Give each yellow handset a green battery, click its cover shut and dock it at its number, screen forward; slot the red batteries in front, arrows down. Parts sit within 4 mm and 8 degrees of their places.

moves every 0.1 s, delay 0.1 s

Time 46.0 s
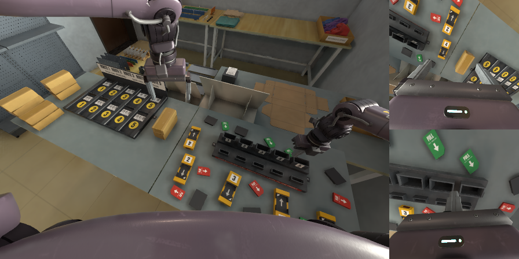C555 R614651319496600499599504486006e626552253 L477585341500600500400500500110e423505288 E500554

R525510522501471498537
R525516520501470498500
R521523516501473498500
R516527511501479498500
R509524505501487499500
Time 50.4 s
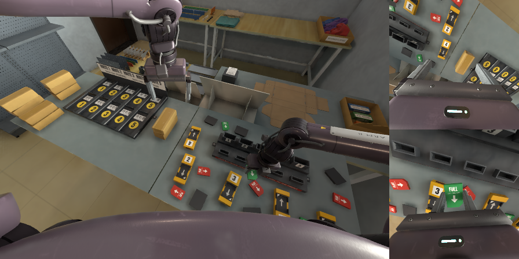C555 R556658295492600499598508482041e621557266 L477585341500600500400500500110e424505288 E500554

R455514469497523504500
R461514473497520503500e483515523
R471514480498515502500
R481513489499510501500
R491510494
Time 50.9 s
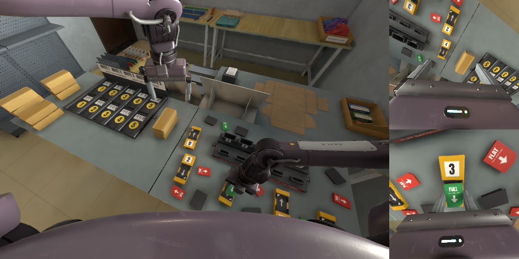C555 R538667283487599498586510451041e613565276 L477585341500600500400500500110e424505288 E500554

R497505498
hold
R500500499
hold
hold
hold
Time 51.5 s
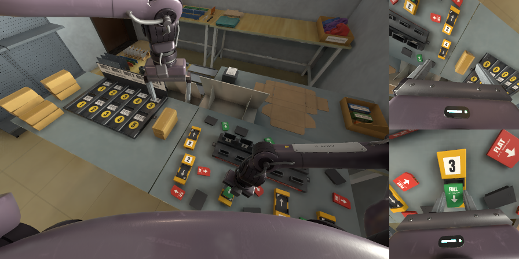C555 R537668283487599498586511450041e613566276 L477585341500600500400500500110e424505288 E500554

hold
R500499500
hold
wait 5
R499504499
R498508499
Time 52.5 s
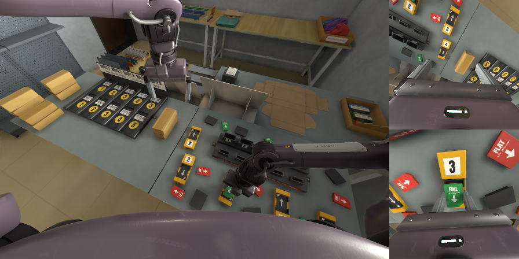C555 R537669283487599498586511450041e613566276 L477585341500600500400500500110e424505288 E500554

R498507499
R499503499
R502501500
R505500500
R504501500501500495500
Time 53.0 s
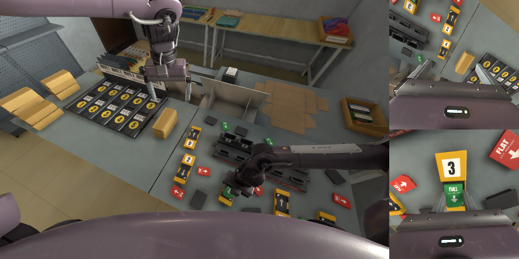C555 R538671283486599498586511450041e613567276 L477585341500600500400500500110e424505288 E500554

R501502499501500491500
R498503500501500491500
R498503500501500493500
R499504499501500496500
R499505498
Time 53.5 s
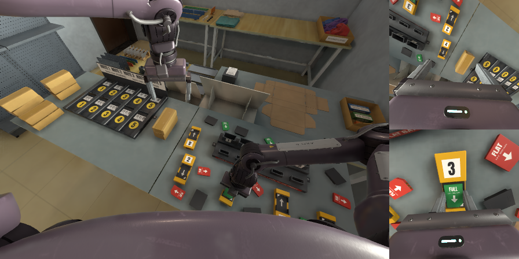C555 R538673283500600499587500450041e605570284 L477585341500600500400500500110e424505287 E500554

R499503498
R499501498500500500500
hold
hold
R499501498500500500511
hold
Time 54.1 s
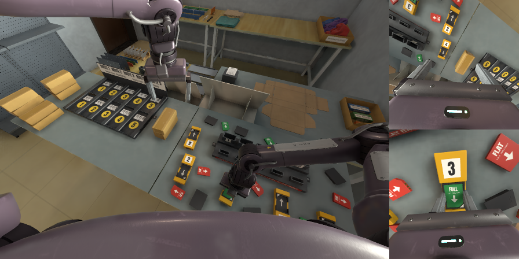C555 R538674283500600500587500450041e605571284 L477585341500600500400500500110e424505288 E500554

hold
hold
hold
hold
R500497498
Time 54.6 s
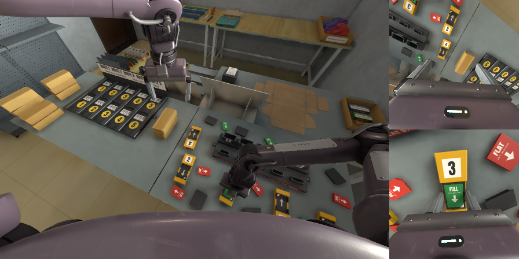C555 R538674283500600500587500450052e605571284 L477585341500600500400500500110e424505288 E500554

R500492498
R506484507500498500506
R518477521500495500500
R528475532500492500500e520472486
R535477537500489500500
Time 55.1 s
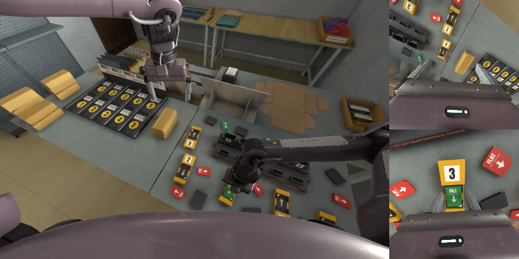C555 R544666289500600500589500455052e611563280 L477585341500600500400500500110e424505288 E500554

R538481539500488500500
R539483539500488500500
R540484539500487500500
R540486539500486499500
R540488539500486499500
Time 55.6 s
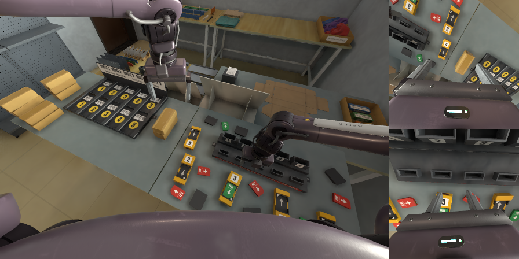C555 R565657311499600500597501477058e618554271 L477585341500600500400500500110e424505288 E500554

R541490540500486500500
R542492540501486500500
R542495539501486499500e493494512
R542500538501486499500e489495517
R541506537500486500500
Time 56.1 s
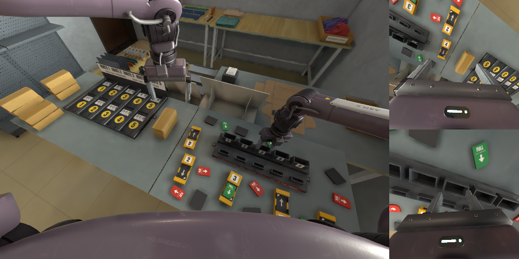C555 R586653332499600500600501501058e617552272 L477585341500600500400500500110e424505288 E500554

R538514533500488500500
R532522526501490499500
R523526516501493499500
R513524507
R505518500501499499500
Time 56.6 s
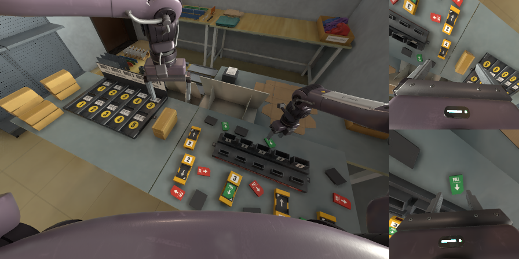C555 R606664348499600499598501522058e608557283 L477585341500600500400500500110e423504287 E500554

R500509498
R499503498
R499500499500500500500
hold
hold
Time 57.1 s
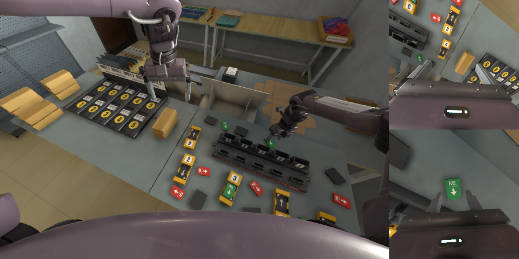C555 R607668349500600500597500522058e607559284 L477585341500600500400500500110e423504287 E500554

hold
hold
hold
R498498497
hold
hold
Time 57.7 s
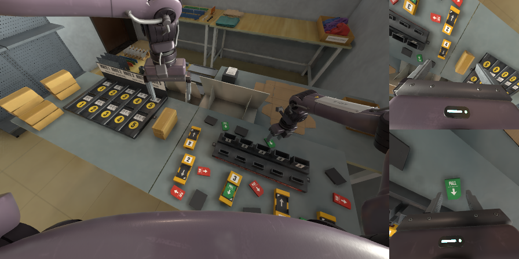C555 R606668348500600500597500522058e607559284 L477585341500600500400500500110e423504287 E500554

hold
R499509499500499500500
R499518499500498500500
R499519499500498500500
R500514499501499500460
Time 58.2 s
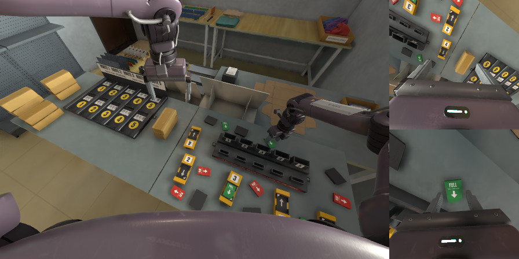C555 R607674348500600499597501524058e605562286 L477585341500600500400500500110e423504287 E500554

R499508499501499500460
R499502498500500499460
hold
hold
R499498499500500500460
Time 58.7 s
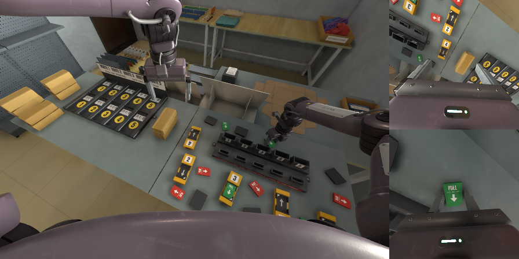C555 R607676348500600500597500525042e604564286 L477585341500600500400500500110e423504287 E500554

R499498499500500500490
R499498498500500500490
R499497498500500500490
R499492498
R498485498
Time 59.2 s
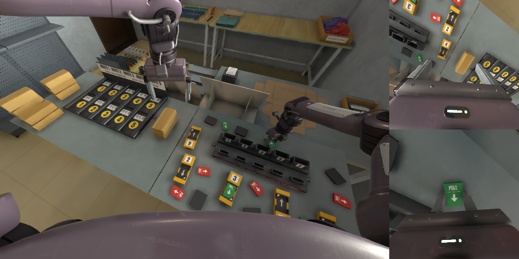C555 R607675348500600500597500525041e605563286 L477585341500600500400500500110e423504287 E500554

R493470496500501500500
R485456493500502501500
R473454488500504501500
R461460483499505501500
R452469481499506501500e504487495
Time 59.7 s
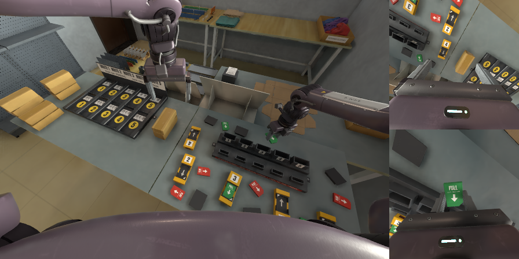C555 R595655344499600500598501520041e612553279 L477585341500600500400500500110e423504287 E500554

R447478480499507502500e500491500
R445486480498508502500
R443492480498508502500
R442496479499508502500
R443498479499508502500
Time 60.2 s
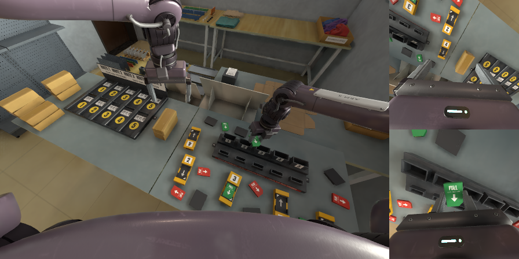C555 R566650333496600499600504505041e611553280 L477587341500600500400500500110e423505288 E500554

R443500479499508502500e483503519
R443503478499508501500
R443505479499508501500
R443507479499508502500
R443508481499508502500
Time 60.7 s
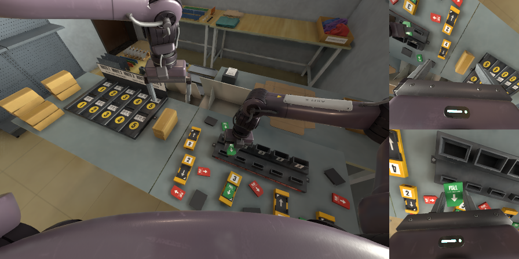C555 R535652322493600498599507489041e600557291 L477586341500600500400500500110e424505288 E500554

R444509480499508502500e465511523
R444510480499508502500e463513521
R445512480499508502500e461517518
R445513480499508502500
R446515480498508501500
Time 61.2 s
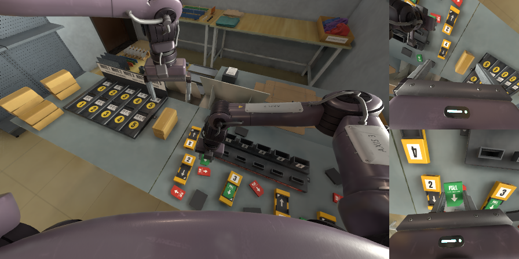C555 R504658312489599496596509474041e580564301 L477585341500600500400500500110e424504287 E500554

R451516482499507501500
R458516485499506502500
R470515489500504501500
R482513493500503501500
R493509496
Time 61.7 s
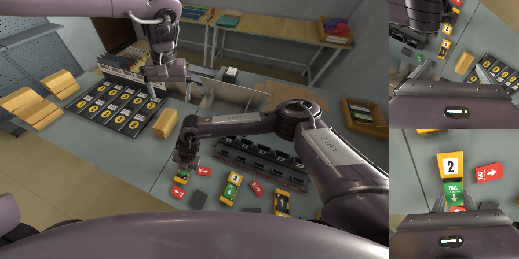C555 R485666305488599496593510464041e563573303 L477585341500600500400500500110e425504287 E500554

R499505498
hold
hold
hold
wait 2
R502500500
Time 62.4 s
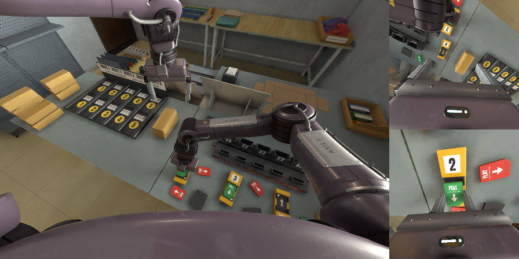C555 R484668305487599496593511464041e562574303 L477585341500600500400500500110e424504287 E500554

hold
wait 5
R500499499
R499499499
R499503499
R500507499
